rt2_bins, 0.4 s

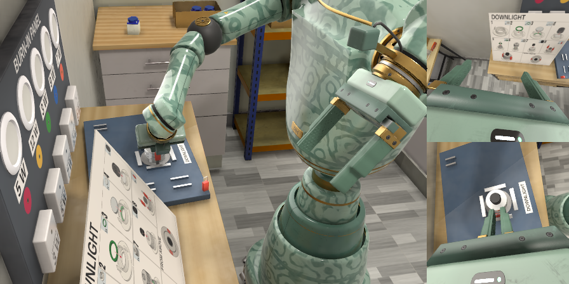R 515 -62 85, -1 -60 -80, -100 2 0, 12. L 389 454 402, 67 7 -74, -17 -95 -25, 110. Base. Camera 658 810 722, -26 -77 -58, -95 30 3

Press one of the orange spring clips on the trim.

0 128 126 127 128 128 128 237 128 128 128 128 128 128 0 128 128 128
